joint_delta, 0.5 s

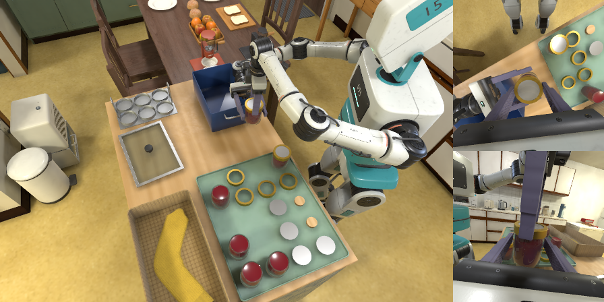R joints 68 31 -74 61 -22 78 -95, 504 -11 184, -29 95 -8, 96 29 0, 83. L joints 104 1 -84 61 -81 102 -111, 506 -25 228, 0 0 -100, -12 99 0, 73. Torso joints 387. Base. Camera 553 795 1068, 4 -57 -82, -100 -8 0

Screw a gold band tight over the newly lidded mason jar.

R502494499489500513499521 L464691479745500462892494 B500500500
